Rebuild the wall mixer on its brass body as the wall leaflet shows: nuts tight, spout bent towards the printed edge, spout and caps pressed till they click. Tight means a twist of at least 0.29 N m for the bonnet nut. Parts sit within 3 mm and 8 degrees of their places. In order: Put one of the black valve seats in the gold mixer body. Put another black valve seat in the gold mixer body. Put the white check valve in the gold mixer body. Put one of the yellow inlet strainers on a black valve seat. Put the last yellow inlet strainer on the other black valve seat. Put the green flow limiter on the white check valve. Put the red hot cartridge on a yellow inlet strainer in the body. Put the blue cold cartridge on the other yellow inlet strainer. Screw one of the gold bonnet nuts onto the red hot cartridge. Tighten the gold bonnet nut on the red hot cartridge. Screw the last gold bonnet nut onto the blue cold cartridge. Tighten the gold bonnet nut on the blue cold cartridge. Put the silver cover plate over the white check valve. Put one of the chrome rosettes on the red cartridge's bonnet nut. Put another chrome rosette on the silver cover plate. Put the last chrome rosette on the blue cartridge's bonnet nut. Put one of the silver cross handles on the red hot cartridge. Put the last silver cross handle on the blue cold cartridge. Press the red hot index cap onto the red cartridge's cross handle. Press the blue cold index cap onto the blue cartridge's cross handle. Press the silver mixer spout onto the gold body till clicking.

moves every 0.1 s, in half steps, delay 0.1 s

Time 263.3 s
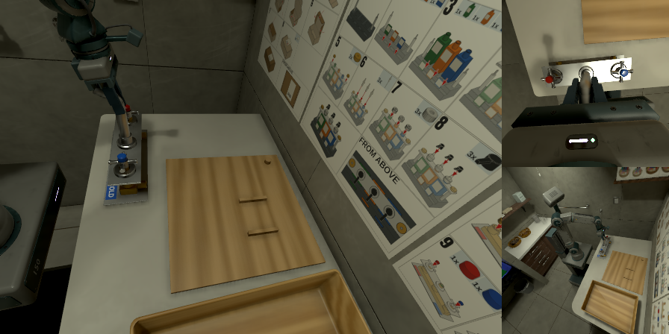C544 R440595377519598506526500404024e376507311

R502504502
R500496502
hold
hold
hold
R502500502500500500519
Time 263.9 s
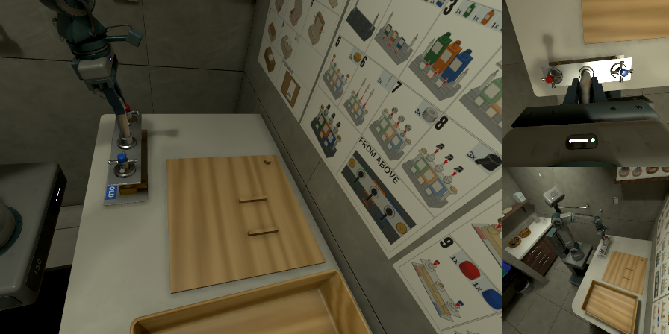C544 R440595377519598506526500404024e376507310

hold
hold
hold
hold
hold
R498496500
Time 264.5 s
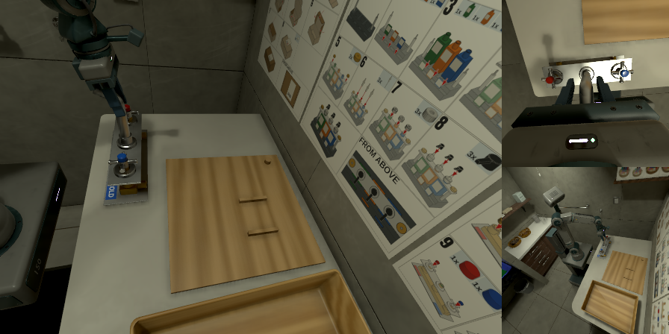C544 R440595378519598506526500404043e376507311

R500482500
R500462498
R500440498
R498420498500500500503
R496404496500502502500
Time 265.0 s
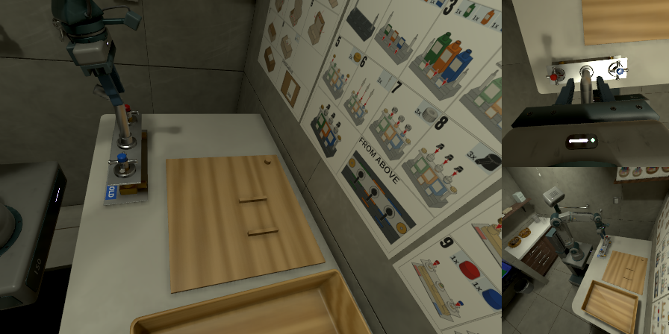C544 R440583378519598506526500404046e373508308

R490400490500502504532
R469416469496500512500
R448438446493500520530
R438466436493500524500
R442488440493500522504
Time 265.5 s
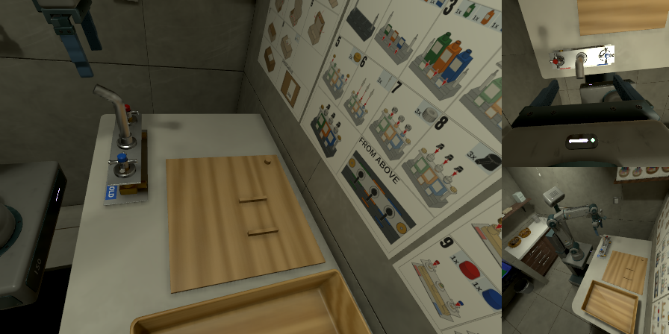C544 R429564366506600502526500403110e367509302

R460510460495500516500
R479522479498500510500
R494520492
R500508498
hold
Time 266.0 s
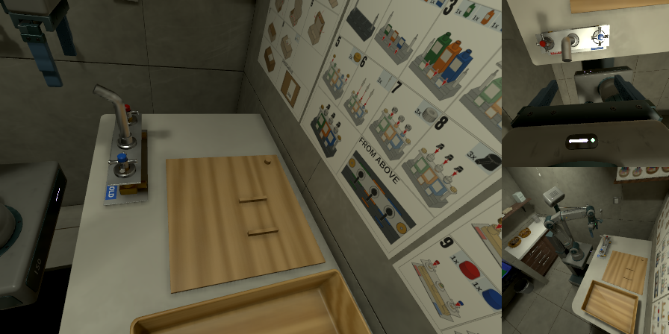C544 R425567362500600500526500403110e364510299

hold
hold
hold
hold
hold
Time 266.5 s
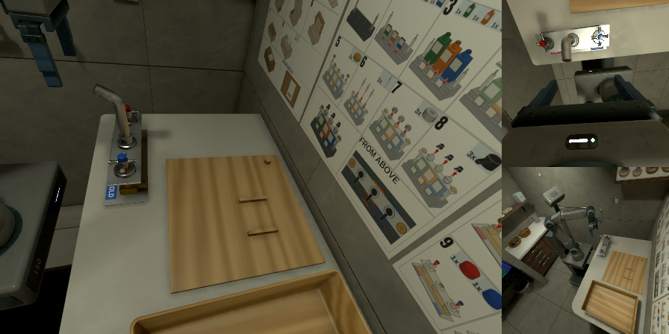C544 R425567362500600500526500403110e364510299

hold
hold
hold
hold
hold
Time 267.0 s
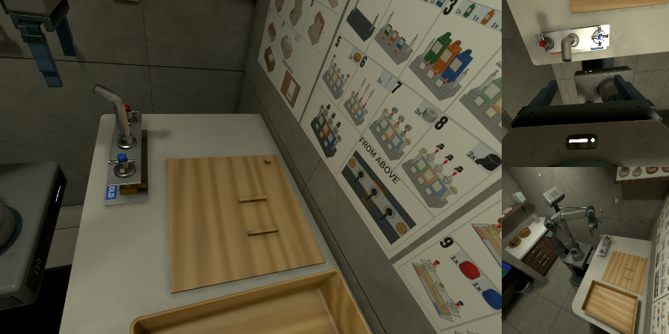C544 R425567362500600500526500403110e364510299

done
